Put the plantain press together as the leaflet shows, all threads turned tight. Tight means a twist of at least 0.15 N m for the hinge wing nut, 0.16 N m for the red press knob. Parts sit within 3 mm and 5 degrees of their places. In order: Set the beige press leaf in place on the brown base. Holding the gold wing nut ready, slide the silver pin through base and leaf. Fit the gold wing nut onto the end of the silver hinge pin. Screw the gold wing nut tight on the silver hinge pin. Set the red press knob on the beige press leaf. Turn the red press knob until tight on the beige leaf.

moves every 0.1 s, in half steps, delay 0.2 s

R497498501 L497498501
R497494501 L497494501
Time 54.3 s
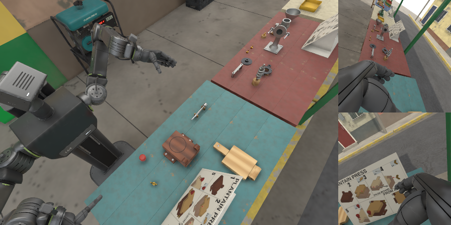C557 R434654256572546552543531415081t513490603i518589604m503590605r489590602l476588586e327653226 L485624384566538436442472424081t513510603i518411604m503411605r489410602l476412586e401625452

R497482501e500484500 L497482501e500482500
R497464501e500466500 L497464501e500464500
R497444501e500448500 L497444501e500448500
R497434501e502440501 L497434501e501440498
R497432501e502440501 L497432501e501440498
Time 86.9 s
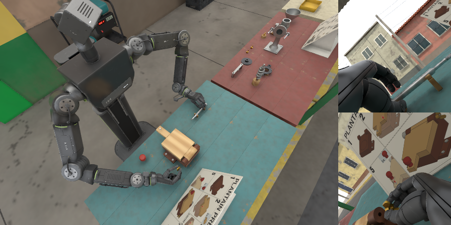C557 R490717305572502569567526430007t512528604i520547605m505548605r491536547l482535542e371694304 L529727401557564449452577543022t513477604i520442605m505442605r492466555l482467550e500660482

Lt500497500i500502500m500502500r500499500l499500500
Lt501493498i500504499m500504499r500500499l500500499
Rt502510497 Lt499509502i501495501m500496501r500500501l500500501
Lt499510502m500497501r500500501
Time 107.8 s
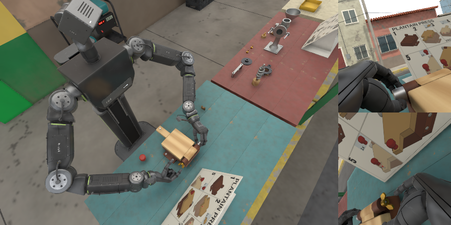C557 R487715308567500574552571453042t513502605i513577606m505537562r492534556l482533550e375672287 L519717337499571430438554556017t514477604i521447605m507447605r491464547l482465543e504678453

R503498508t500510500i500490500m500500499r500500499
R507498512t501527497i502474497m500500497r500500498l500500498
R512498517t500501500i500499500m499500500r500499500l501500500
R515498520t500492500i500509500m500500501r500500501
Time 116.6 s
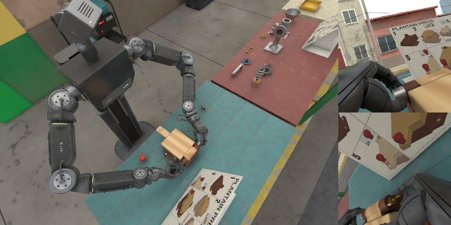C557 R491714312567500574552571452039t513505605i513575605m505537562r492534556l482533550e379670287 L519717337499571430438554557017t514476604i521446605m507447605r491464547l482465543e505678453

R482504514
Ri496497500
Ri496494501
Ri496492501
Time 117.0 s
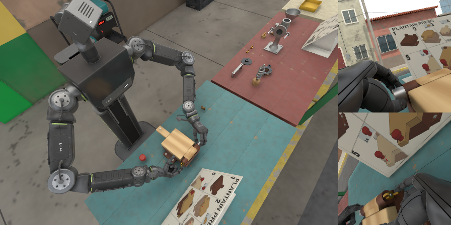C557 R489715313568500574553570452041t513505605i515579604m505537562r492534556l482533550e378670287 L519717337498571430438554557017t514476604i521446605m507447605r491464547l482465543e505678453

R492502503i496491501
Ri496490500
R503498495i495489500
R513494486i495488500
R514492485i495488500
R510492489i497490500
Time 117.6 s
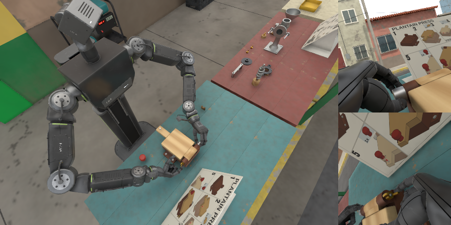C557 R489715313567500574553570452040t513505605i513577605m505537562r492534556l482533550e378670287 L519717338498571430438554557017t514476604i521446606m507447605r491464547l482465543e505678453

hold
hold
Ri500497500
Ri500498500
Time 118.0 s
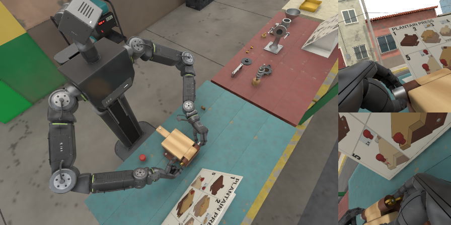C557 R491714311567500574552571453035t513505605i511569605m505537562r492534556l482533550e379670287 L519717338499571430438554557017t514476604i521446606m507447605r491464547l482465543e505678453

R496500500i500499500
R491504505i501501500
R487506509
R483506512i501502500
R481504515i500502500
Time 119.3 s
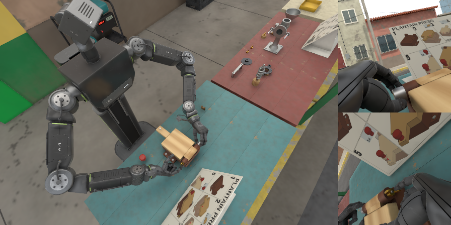C557 R488713314568500574553569451043t513505605i517584604m505537562r492534556l482533550e377668286 L519717337498571430438554557017t514476604i521446606m507447605r491464547l482465543e505678454

Ri493479501
Ri493477500
Ri493475500
Ri493474500
R487502509i494472499
Ri494471499
Ri495469498 Lt503470487m497516493
Ri496468498
Ri497466497 Lm499514494
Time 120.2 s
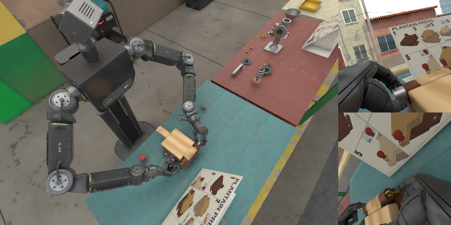C557 R488713314568499573553569451042t513505605i515583604m505537562r492534556l482533550e376668286 L519717337498572430438554557017t515476604i521446606m507447605r491464547l482465543e505678454

Ri497465497 Lm501511495
Ri497464496
Ri498463496 Lm500512495
R490504506i498462495
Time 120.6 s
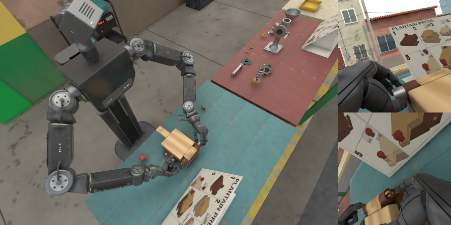C557 R488713314568499573553569451042t513505605i515581605m505537562r492534556l482533550e376668286 L519717337498572430438554557017t514476604i521446606m504448606r491464547l482465543e505678454

R498506499
R502508496
R502510496 Lt502470487
R496508503
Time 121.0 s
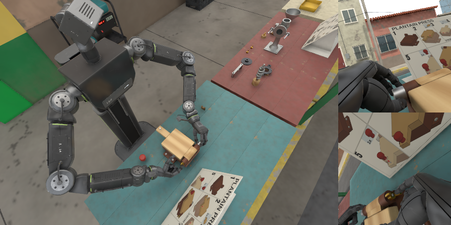C557 R489714312568500573553569451038t513505605i511574605m505537562r492534556l482533550e377670286 L519717337498571430438554557017t514476604i521446606m503448606r491464547l482465543e505678454

R489506508i502472495
R482502514i502475495
R477502520i501477495
R473502523i501477496
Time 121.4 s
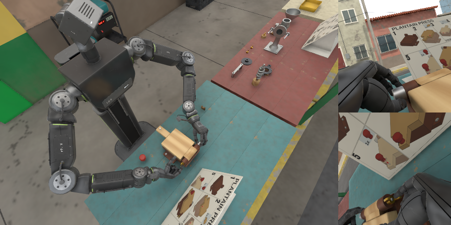C557 R490715312568499573553570452035t513505605i511569605m505537562r492534556l482533550e378671287 L519717337498571430438554557017t514476604i521446606m503448606r491464547l482465543e505678454

R470502525i501477496 Lt501471487m502512494
Ri500476496
hold
Lm500514493
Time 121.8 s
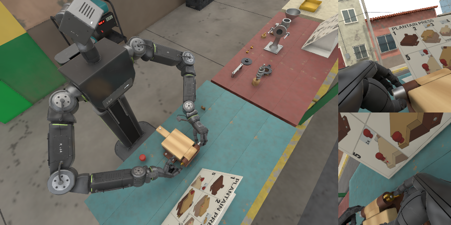C557 R488715313568500573553569451036t513505605i511571605m505537562r492534556l482533550e377670287 L519717337498572430438554557017t514476604i521446606m504448606r491464547l482465543e505678454

Ri501477497
R489496508502498501500i502478497
hold
Ri502479497
hold
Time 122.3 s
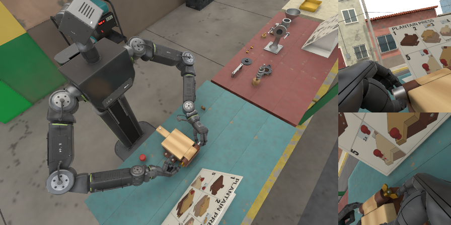C557 R487715314568500574553570452037t513505605i511571605m505537562r492534556l482533550e376670286 L519717337498571430438554557017t514476604i521446606m505447606r491464547l482465543e505678454

hold
R492494507i502479498
R493490505
R492488507
R492486507i501479498
R491486509
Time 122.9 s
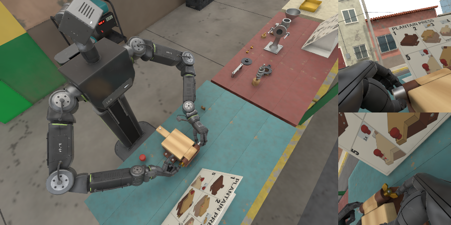C557 R487715314567500574553570452038t513505605i511573605m505537562r492534556l482533550e376669286 L519717337498571430438554557017t514476604i521446606m505447606r491464547l482465543e505678454

R489486510
Ri503477498
hold
Ri503474497 Lt500471487
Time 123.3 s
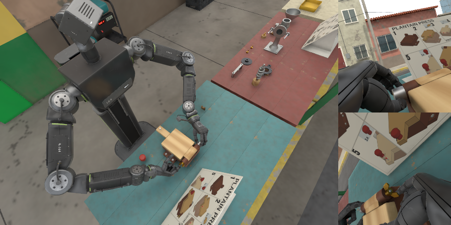C557 R487714315568500574552570452040t513505605i510577605m505537562r492534556l482533550e376668286 L519717337498571430438554557017t514476604i521446606m505447606r491464547l482465543e505678454

Ri503473497
Ri503472497
Ri503471497 Lt500474489i498514495m500513493
Ri503470497 Lt500488496i499507498m500506497
Ri503469496 Lt500501500i500499500m500499500
hold
Ri503468496 Lt500501500i500498500m500498500
Ri503468496 Lt500501500i500497500m500498500
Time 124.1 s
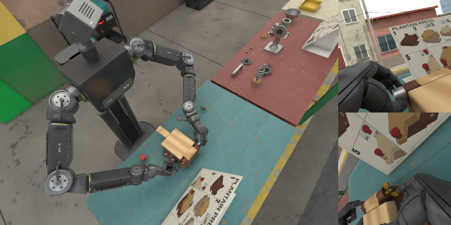C557 R487714315567500574552571452040t513505605i512577605m505537562r492534556l482533550e376668286 L519717337498571430438554557020t513478604i521445606m505447606r491464547l482465543e505678454

Ri503468496 Lt500503500i500496500m500496500
Ri503467496 Lt500508500i499491500m500490500r500501503l500500501
Li499494499l500502504
Lt500503500m500495499r500501506l500501503
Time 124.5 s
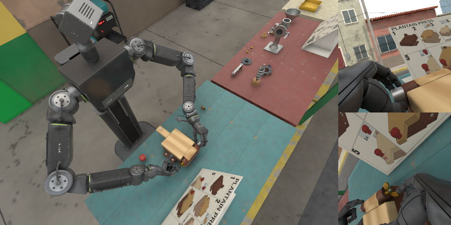C557 R487714315567500574552571453040t513505605i512577605m505537562r492534556l482533550e376668286 L519717337498571430438554557026t513481604i521441606m505443606r491464547l482465543e505678453

Ri503467495 Lr500501503
R496496498 L502494514l501501503
R501504485e503518508 L508490529r500500502
R491500469 L514482545t499500500
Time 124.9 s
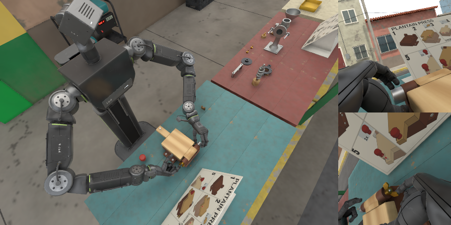C557 R487714315567500574552571453039t513505605i512577605m505537562r492534556l482533550e376668285 L519717337498571430438554557036t513485604i520436605m505437605r491466552l481466546e505678453

R473486456i503471495 L515474552l500500502
R456466454484496492500i503475495 L511458561r500500502
R448452466466488483500i502482496 L502440565
R455454483446480474500i499517504 L498446555
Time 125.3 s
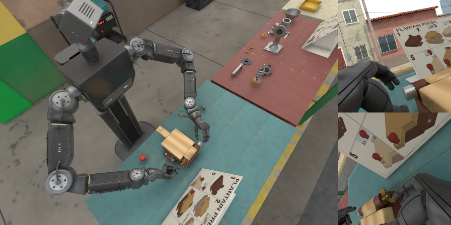C557 R484713309567500574553570452025t513505605i515548602m505537562r492534556l482533550e372669286 L521714344499571430438554557036t512485604i520436605m505437605r491466554l482468550e505674460

R464460496435476469500i498526505 L499464535
R467466504432474467500i498524503
R467468509430474466500
R466468510430474466500
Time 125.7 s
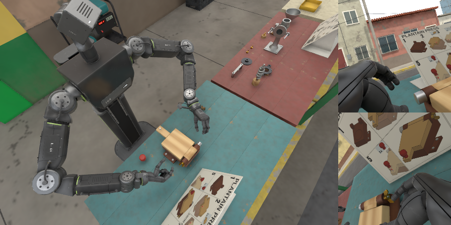C557 R478708307560513579566548442034t513505605i514566606m505537562r492534556l482533550e366668286 L521707351499571430438554557036t512485604i520436605m505437605r491466555l482467550e505668467

R467468513428474465500
R466470515430472466500
R466470515430472466500
R466470515430472466500
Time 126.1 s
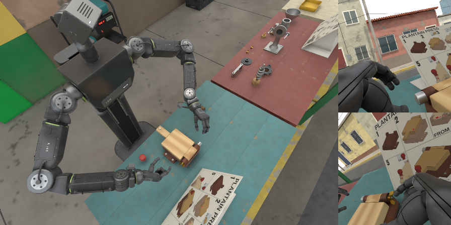C557 R473704308553534578580511441038t513505605i513573606m505537562r492534556l482533550e359669288 L521707351499571430438554557036t512485604i520436605m505437605r491466555l482467550e505668467

R466470515428474465500
R466470515428474465500e466506515
R466470515430474466500
R465470517430472466500
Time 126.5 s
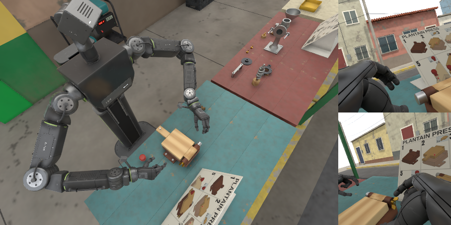C557 R468700310550553568586475456038t513505605i513573606m505537562r492534556l482533550e353671290 L521707351499571430438554557036t512485604i520436605m505437605r491466555l482467550e505668467

R465472517430472466500
R465472517430472466500
R465474517430474466500
R464474518430474466500
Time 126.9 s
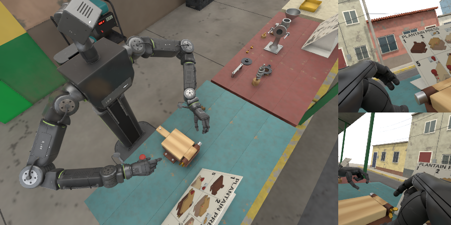C557 R462696312552568552584448484038t513505605i513573606m505537562r492534556l482533550e347671293 L521707351499571430438554557036t512485604i520436605m505437605r491466555l482467550e505668467

R464474518430474466500
R471480515443478475500
R482488509464486483500
hold
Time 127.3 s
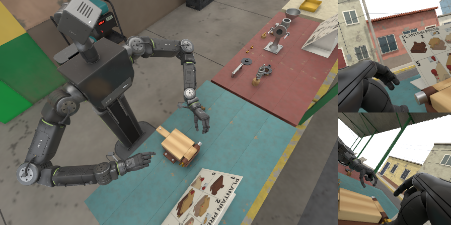C557 R457692314559574532573434518038t513505605i513573606m505537562r492534556l482533550e342672296 L521707351499571430438554557036t512485604i520436605m505437605r491466555l482467550e505668467

R497498501
hold
hold
L499470502
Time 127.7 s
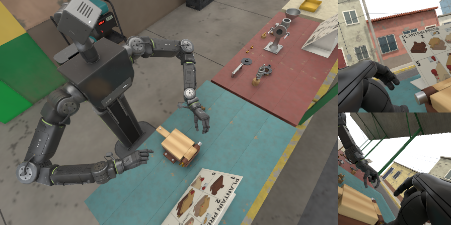C557 R456691314562574526568433529038t513505605i513573606m505537562r492534556l482533550e340673297 L521707351499571430438554557036t512485604i520436605m505437605r491466555l482467550e505668467

L499446502
L499444502
hold
hold
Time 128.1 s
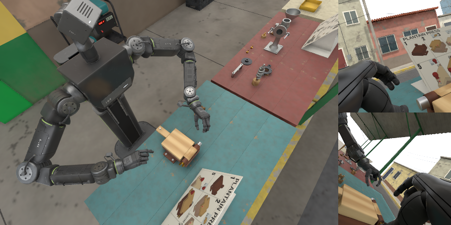C557 R456691314562574526568433529038t513505605i513573606m505537562r492534556l482533550e340673297 L521702351499571430438555556036t512485604i520436605m505437605r491466555l482467550e506666467

hold
hold
hold
B497497499
B489490496
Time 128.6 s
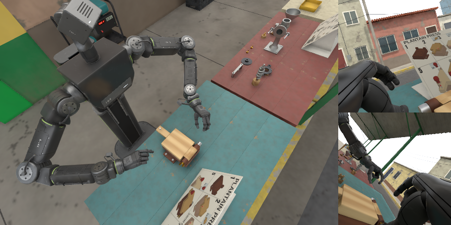C557 R456691314562574526568433529038t513505605i513573606m505537562r492534556l482533550e340673297 L521699351499571430438554557036t512485604i520436605m505437605r491466555l482467550e507663468

B477479493
R488496501500500500500 B466469490
B459463487
B457462486
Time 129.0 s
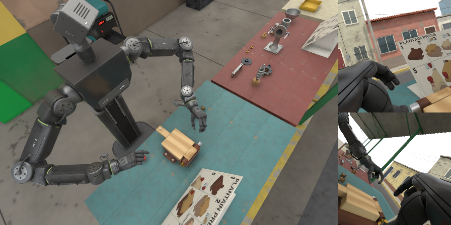C557 R448691313562574526569433528038t513505605i513573606m505537562r492534556l482533550e333673298 L514700350497571430439554557036t512485604i520436605m505437605r491466555l482467550e502663467

B461465488
B469471490
B480481493
hold
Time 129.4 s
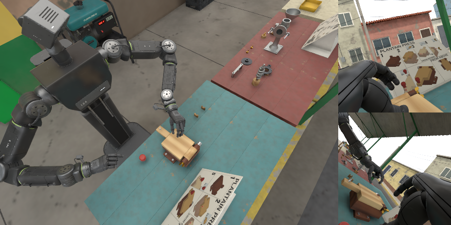C557 R419691310563574523569433525038t513505605i513573606m505537562r492534556l482533550e307673299 L487699344496571430441555560036t512485604i520436605m505437605r491466555l482467550e481663462

hold
hold
hold
hold
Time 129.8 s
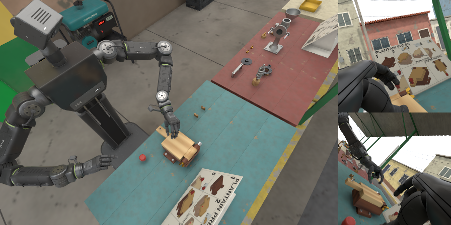C557 R415691309563574523570433525038t513505605i513573606m505537562r492534556l482533550e299673299 L483699343495571430441554560036t512485604i520436605m505437605r491466555l482467550e475663460

hold
hold
hold
hold
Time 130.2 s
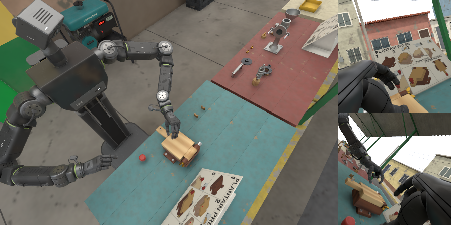C557 R415691309563574523570433525038t513505605i513573606m505537562r492534556l482533550e299673299 L482699343495571430442555560036t512485604i520436605m505437605r491466555l482467550e475663460

hold
hold
L474496490492524498500t500502500i500498500m500498500e500504496
L451494477487550496500t500505500i500495500m500495500e494524488
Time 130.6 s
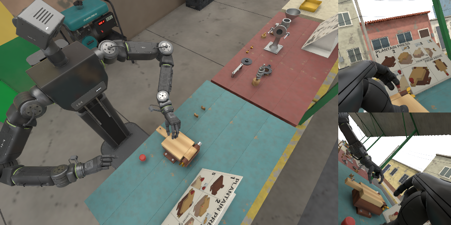C557 R415691309563574523570433525038t513505605i513573606m505537562r492534556l482533550e299673299 L483699343494571430441554560036t512485604i520436605m505437605r491466555l482467550e475663460

L432496467485572495500
L423502465490578493500
L420510468498580490500
L418514467507578486500
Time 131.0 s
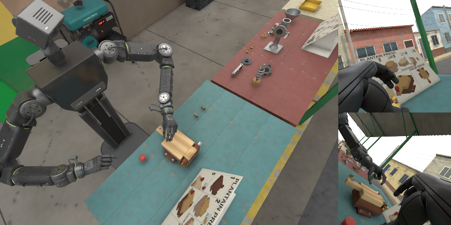C557 R415691309563574523570433525038t513505605i513573606m505537562r492534556l482533550e299673299 L474698338474567430463560571045t512489604i520432605m505432605r491466555l482467550e474669458

L415520465519576480500
L412522462531568473500
L412528462543556465500
L415532464552542456500
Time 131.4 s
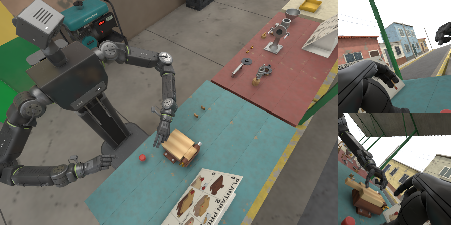C557 R415691309563574523570433525038t513505605i513573606m505537562r492534556l482533550e299673299 L460702333456574450501556583046t512490604i520431605m505432605r491466555l482467550e475673446

L423536465557524447500
L430538466556506440500e527392371
L436540467551490436500e507416370
L447538468544478437500e489448375
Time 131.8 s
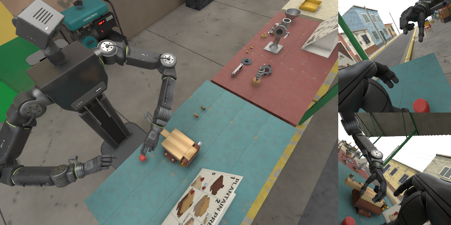C557 R415691309563574523570433525038t513505605i513573606m505537562r492534556l482533550e299673299 L448708328466592478526531591046t512490604i520431605m505432605r491466555l482467550e480663433

L464524474528478451500
L481510484
hold
hold
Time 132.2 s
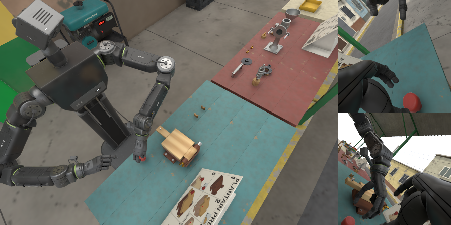C557 R415691309563574523570433525038t513505605i513573606m505537562r492534556l482533550e299673299 L441714324499600499522501598046t512490604i520431605m505432605r491466555l482467550e480652412

hold
hold
L501524503
L501546503502500501500
